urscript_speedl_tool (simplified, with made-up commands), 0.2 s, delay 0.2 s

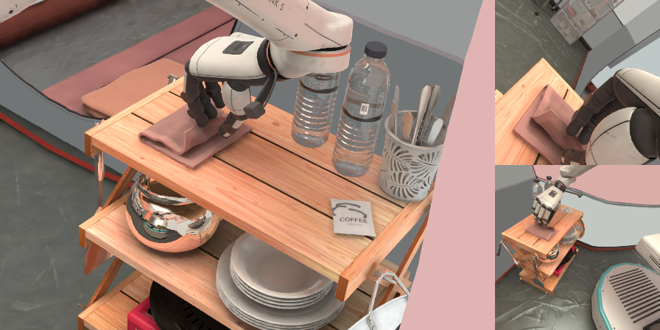R 19 724 1079, -1 96 29, -82 -17 55, 18, tips 21 47 177, 30 86 178, 6 86 177, -18 87 173, -39 89 155. Camera 1273, 6 60 80, 100 -10 0

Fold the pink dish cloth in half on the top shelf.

speedl(in_tool([0.018, 0.037, -0.105, 0.11, 0.02, 0.00]), a=5)
rq_move(220)
set_thumb([0.000, 0.000, 0.000])
set_index([0.000, 0.000, 0.000])
set_middle([0.000, 0.000, 0.000])
set_ring([0.000, 0.000, 0.000])
set_little([0.000, 0.000, 0.000])
